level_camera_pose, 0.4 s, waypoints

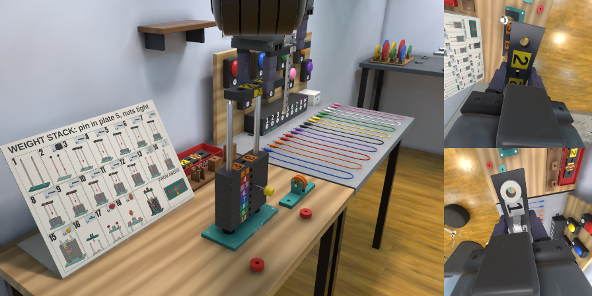R 179 157 1049, 0 100 0, -81 0 58, 47. L 71 202 798, 0 100 0, 81 0 -58, 47. Base. Camera 577, 0 40 92, 100 0 0
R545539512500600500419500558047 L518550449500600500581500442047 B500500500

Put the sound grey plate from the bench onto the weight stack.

R545538512500600500418500558037 L513550460500600501581500442037
